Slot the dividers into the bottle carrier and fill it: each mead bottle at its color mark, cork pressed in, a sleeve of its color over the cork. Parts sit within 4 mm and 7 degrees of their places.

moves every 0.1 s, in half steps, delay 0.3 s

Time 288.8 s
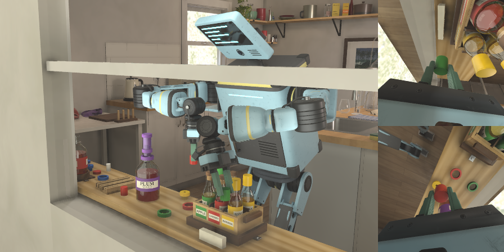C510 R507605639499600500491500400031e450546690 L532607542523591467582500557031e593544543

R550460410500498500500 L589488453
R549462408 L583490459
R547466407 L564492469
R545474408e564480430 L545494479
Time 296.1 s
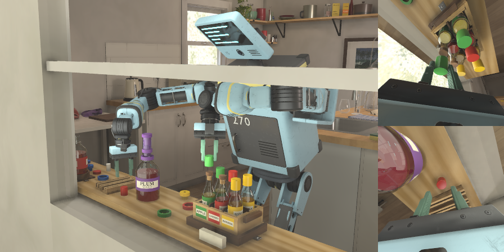C510 R431632661501600500409501458048e451554731 L519591583497592460600500492031e575531552

hold
R500500500
hold
hold
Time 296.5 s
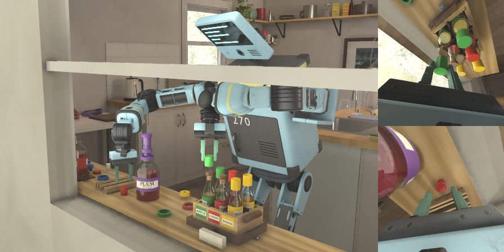C510 R431635660500600500409500458048e451555730 L519591583497592460600500492031e575531552

hold
R499522502 L502516501
R499544504 L503534503
R499556502 L501540503
R498550499 L500534500
R500532500 L500532500
L500532500
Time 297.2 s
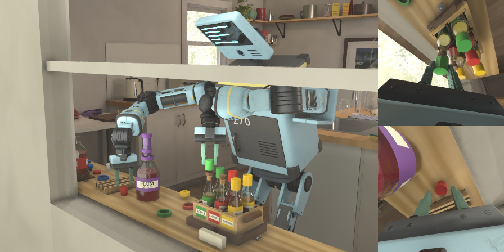C510 R431641661500600500409500458048e451557729 L519596583497592460600500492031e575533552

L500530500
L500524500
L500514500
hold
